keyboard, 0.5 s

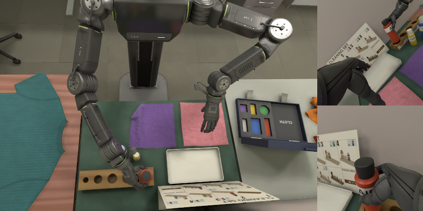R 28 874 19, 72 69 2, 3 0 -100, 46, tips 13 10 105, 20 68 105, 6 69 105, -9 36 47, -18 35 43. L 279 823 257, -1 100 -10, 9 10 99, 81, tips 13 10 103, 18 -89 104, 3 -90 105, -11 -90 102, -24 -88 86. Base. Camera 1814, 9 93 36, 100 -9 0

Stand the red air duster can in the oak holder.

R> d1 f30 w4 x15
